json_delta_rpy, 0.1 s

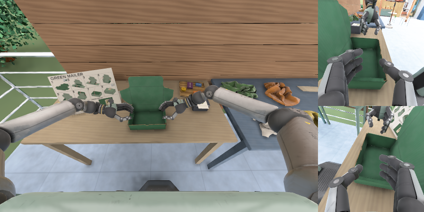R 553 -32 912, -8 85 -51, 95 22 21, 40, tips 0 -30 145, 23 28 147, 0 29 146, -23 28 146. L 544 186 916, 2 -95 -30, -100 -2 0, 39, tips 0 29 145, 23 -28 146, 0 -28 146, -23 -28 147. Base. Head 0 49. Camera 134 1 1462, 66 0 -75, 0 -100 0

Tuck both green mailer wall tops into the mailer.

{"right": {"position": {"x": 0.1, "y": 1.4, "z": -0.3}, "rotation": {"roll": 3.0, "pitch": 3.4, "yaw": -3.1}}, "left": {"position": {"x": -0.3, "y": 0.0, "z": -1.6}, "grip": 0.32}}
